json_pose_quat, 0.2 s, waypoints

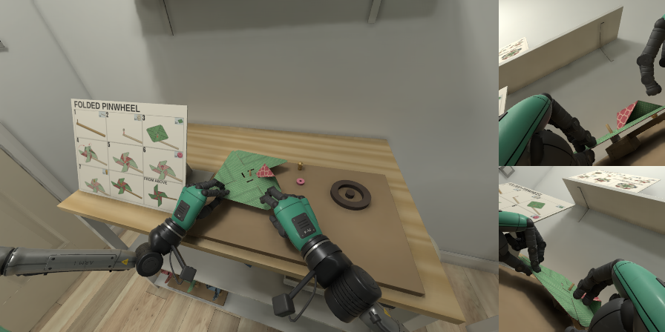R 479 87 59, 58 53 -62, 46 41 79, 34, tips 15 22 125, 24 71 126, 7 72 126, -10 40 66, -22 39 60. L 504 222 60, 85 -34 -40, -38 14 -92, 0, tips 15 -37 124, 24 -49 125, 6 -52 124, -9 -40 61, -21 -39 55. Base. Head 17 26. Camera 197 27 439, 72 26 -64, 28 -96 -7
{"right": {"position": [0.479, 0.087, 0.059], "rotation": [0.177, 0.367, 0.821, 0.399], "gripper": 0.034, "thumb": [0.015, 0.022, 0.125], "index": [0.024, 0.071, 0.126], "middle": [0.007, 0.072, 0.126], "ring": [-0.010, 0.040, 0.066], "little": [-0.022, 0.039, 0.060]}, "left": {"position": [0.504, 0.222, 0.060], "rotation": [0.306, -0.472, 0.691, -0.453], "gripper": 0.000, "thumb": [0.015, -0.037, 0.124], "index": [0.024, -0.049, 0.125], "middle": [0.006, -0.052, 0.124], "ring": [-0.009, -0.040, 0.061], "little": [-0.021, -0.039, 0.055]}, "base": [0.000, 0.000, 0.000], "head": [0.297, 0.454]}

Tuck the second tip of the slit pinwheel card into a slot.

{"right": {"position": [0.483, 0.091, 0.057], "rotation": [0.182, 0.367, 0.816, 0.407], "gripper": 0.022, "thumb": [0.015, 0.029, 0.125], "index": [0.024, 0.065, 0.126], "middle": [0.007, 0.066, 0.126], "ring": [-0.010, 0.040, 0.065], "little": [-0.021, 0.039, 0.060]}, "left": {"rotation": [0.304, -0.469, 0.695, -0.452], "thumb": [0.016, -0.047, 0.121], "index": [0.023, -0.045, 0.123], "middle": [0.006, -0.049, 0.123], "ring": [-0.009, -0.040, 0.059], "little": [-0.021, -0.039, 0.054]}}
